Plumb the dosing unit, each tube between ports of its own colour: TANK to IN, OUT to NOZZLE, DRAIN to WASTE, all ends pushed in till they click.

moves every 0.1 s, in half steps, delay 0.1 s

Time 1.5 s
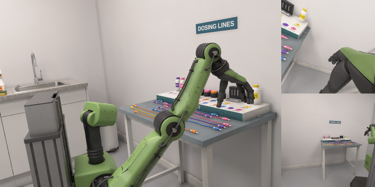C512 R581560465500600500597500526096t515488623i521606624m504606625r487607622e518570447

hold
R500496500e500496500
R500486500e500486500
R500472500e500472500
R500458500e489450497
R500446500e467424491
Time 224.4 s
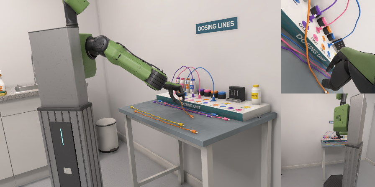C512 R554589594526582449596485524012t515528624i516566625m506544574r490540566e515542539

R555536412463506500500
R536516421464512502500
R513500434468520504500
R501510459480518507500
R499530481495512509500
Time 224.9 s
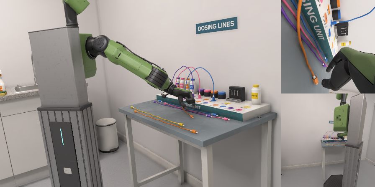C512 R562593574516565425599494516012t515528624i516566625m506544574r490540566e515541537

R500528496501506505500
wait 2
R499500502500500500500
hold
R501502498
R500514491502500501500
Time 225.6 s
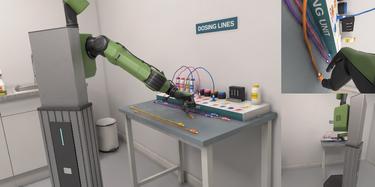C512 R562597574512565425599497513012t515528624i516566625m506544574r490540566e514543538

R502528485
R501530487503500502500
R501522491
R499512497502500501500
R500504500
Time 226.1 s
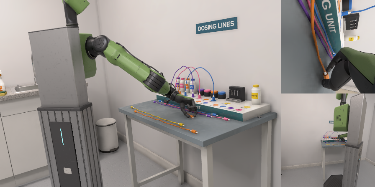C512 R562603571511567426599498513011t514528624i516566625m506544574r490540566e512544537

hold
Rt501505499i500495499m500500499r500500499
Rt502512497i501489497m500500497r500500497
Rt503518495i503483495
Rm500500497r500500497
Rt501506498i501493498m500500497r500500497
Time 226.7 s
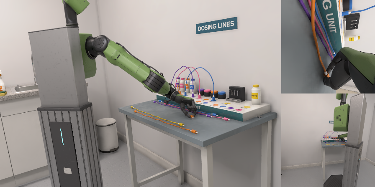C512 R562603571511567427599498513001t515536623i516560624m506544571r490540563e512544537

Rt501507498i501491497m500500497r500500497
Rt501508498i501490497m500500497r500500497
Rt501504499i501495499m500500497r500500497
Rt501507498i501493498m500500497
R500500500t501509497i501491497m500500497r500501497
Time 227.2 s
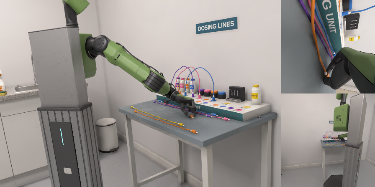C512 R562603571511567427599498513002t515535623i516560624m507544567r490540559e512544537

Rt501507498i501493498m500500497
Rt500502499i500498499m500500497
Rm500501498r500501499
Rr500502499
Rt501504499i501496499
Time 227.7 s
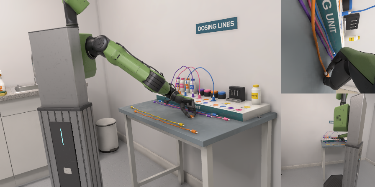C512 R562603571511567427599498513003t515534623i516560624m507545563r490542556e512544537

Rt501504500
hold
Rm500500501
hold
Rt501504499i500495499
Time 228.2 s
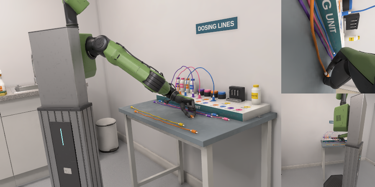C512 R562603571511567427599498513003t515535624i516560624m507545563r490543556e512544537

R500500500
hold
hold
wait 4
R501474503496500495500
R504448509497502489500
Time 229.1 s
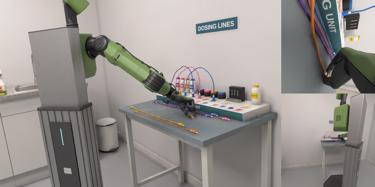C512 R562603571511567426599498513003t515534624i516560625m507545564r490543556e513544537

R522430538513504477500
R538426563531508469500
R545428574542512467500
R541440569547516467500t500505499i501495499
R534454561549518470500
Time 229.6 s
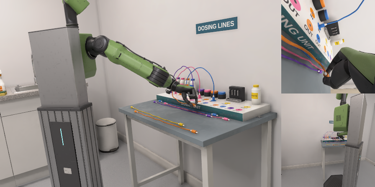C512 R570586584522577440597474502003t515534624i516560624m507545564r490543556e519538542

R527466554551520476500t500506498i501494498
R522476554551520479500t501508498i501492498m500500499
R519482552550522480500t501506498i500494498
R520484550551522483500t502508498i501493498
R521486549551520483500t502506498i501494498
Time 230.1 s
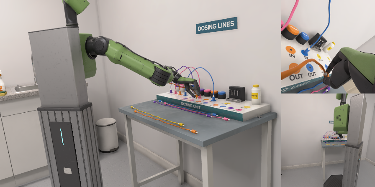C512 R577579600531591474587462470002t514535624i516559625m507545563r490543556e520540549

R523486545552520481500t501508498i501493498
R525484544552520481500t501510497i501491497
R531486543554518482500t501505499i501495499
R534492540554518482500t501507498i501494498
R536502534555518485500t501509497i501492497
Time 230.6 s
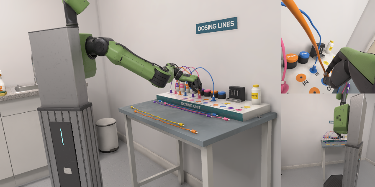C512 R584575613544589511574471439002t514535624i516560625m507545563r490543556e521542553

R538510531554518487500t502510496i502490496
R538520526552516490500t502512496i502488496
R537528524545514494500t502513495i502487495
R531540518530506501500t502514495i502486495
R523546513513500505500
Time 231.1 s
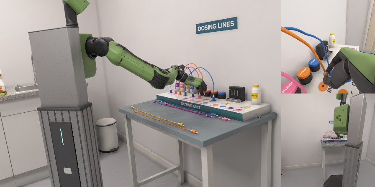C512 R594579622554574540562497422001t514535623i516559624m507545563r490543556e519546557

R510532506504498505500
R502512504t502511497i502488496
Rt501506499i500493498
Rt501504499i500495499
Rt501505499
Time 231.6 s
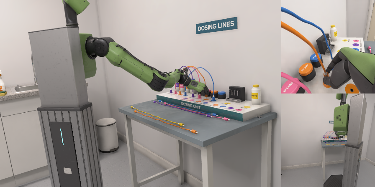C512 R596585623552574543563501422002t514535624i516559625m507545563r490543556e518547558

Rm500500501
Rt501506498i501493498
hold
R500502500
R500506500502500501500
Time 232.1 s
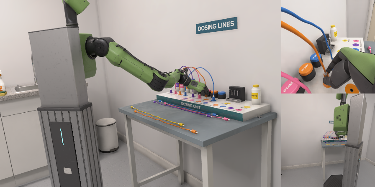C512 R596585623552574543563501422002t514535624i516560625m507545563r490543556e518547558

R500510500
R500508500
R500508500500498500500
R500508500500496500500
R498508499
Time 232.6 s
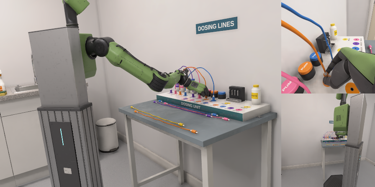C512 R597587623551574544564502423002t515535623i516560625m507545563r490543556e517548558

Rt501508498i501491497
Rt501510498i502490497
Rt501511497i502488496m500500499
Rt501513496i502487495
Rt501515495i502485495
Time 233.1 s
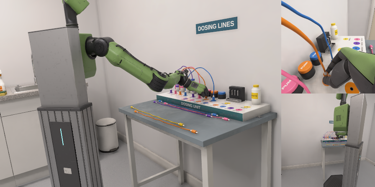C512 R596587623551574545565502424001t515535624i516559625m507545563r490543556e517548558

Rt502517494i503483494
R501506498t503526489i505475488
R501510498500498500500t503527488i505473487
R501512498t503527488
R501514498499496502500
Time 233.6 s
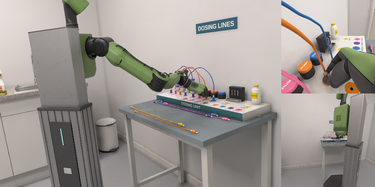C512 R596587623551573545565502424000t515536624i516558625m507545563r490543556e517548557

hold
hold
R503514499
R503516499499498502500t503531485i506469484
Rt503532484i506468483
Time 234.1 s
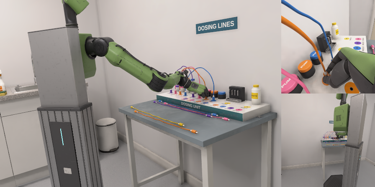C512 R596588623550573546566502425000t516536624i516558625m507545563r490543556e517548557

hold
Rt503532484i506468482
hold
Rt502525489i504475488
R501508498t500509497i501491497
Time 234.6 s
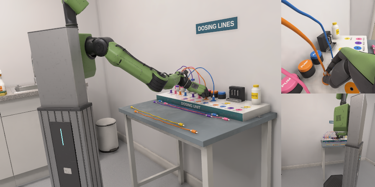C512 R596588623550573546567502426000t516537623i517559625m507545563r490543556e517548557

R500502500500500500500t500499500i500501500
R500500500t500498500i500502500
R500498500t500497500i500503500
R497492498497504501500t500497500
R495484497497508501500i500502500
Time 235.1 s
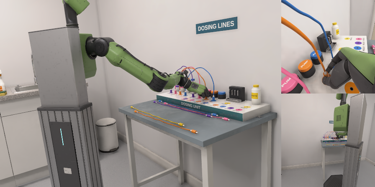C512 R596588623550574545566501425005t516533624i516562625m507545563r490543556e517548556

R494480499500508500500t500497500i499500500m500500502r500499502
R494482499500508500500i499501500m500499506r500499505
R497488498m499500507r500497506
R498494499t499498500m499499506r500498506
Rm500500502r500499505
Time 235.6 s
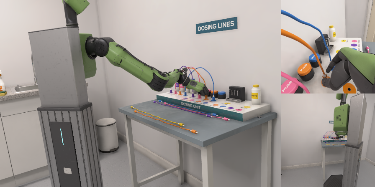C512 R595584622552574542562501422009t516530624i516564625m506544569r490540562e518547557

Rt500499501m500500502r500500504
Rt500503501i500497500m500500504
R505500503i500496500
R510500506500498500500t500505500m500500503
Rt500505500i500496500
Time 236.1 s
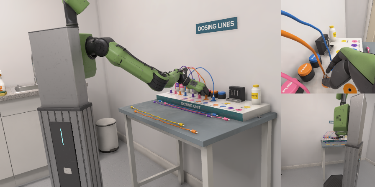C512 R596584623552574543563501422005t515532625i516561625m506543574r490540566e518547558

R503500502500498500500t500505500i500496500
Rt500505500i501496500
Rt500505500i501496500
Rt500505500i501496500
Rt500506498i500495498
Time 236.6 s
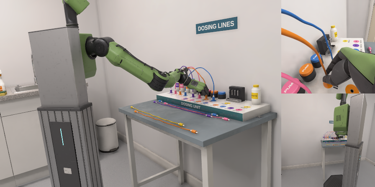C512 R597584623552574543563501423000t515538625i516557626m506543574r490540566e518547558

R500502500t502520492i503481492m500500498r500500498
R502504501500498500500t503532485i505470485m500500497r500500497
R502508501t504535482i507467482
R501514498500496500500t504534483m500500497r500500497
R500520496500496500500m500500497r500500497
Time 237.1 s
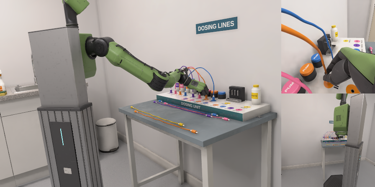C512 R597584623551573544565501424000t516541624i517555625m506544571r490540563e518547558

R502526492499496502500m500500497
R504530493499496502500m500500497r500500497
R504534493498496503500
R504534493m500500497r500501497
hold
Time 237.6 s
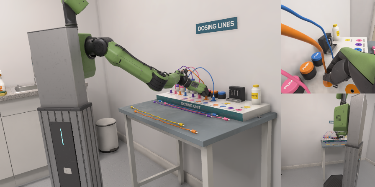C512 R597586623551573547567501426000t517540624i517554625m506544567r490541558e518547557

R501526494498500503500m500500497r500501498
hold
Rm500501498r499501499
hold
Rr500501499
R500516496498504503500t502529486i505473486m500500501r500501500
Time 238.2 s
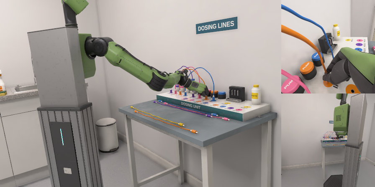C512 R597586623551572547568501426000t517540624i517554625m506545563r489542556e518547556

R498500499498508503500t500512494i502488494m500498503r500499504
R498494499498508503500t498494499i499506499m500500506r500499505
R497494498t498488500i498511500m500499509r501497508
R491492492498502499500t499488500i498512501r500498507
R484492488499502497500m500500505r500499505
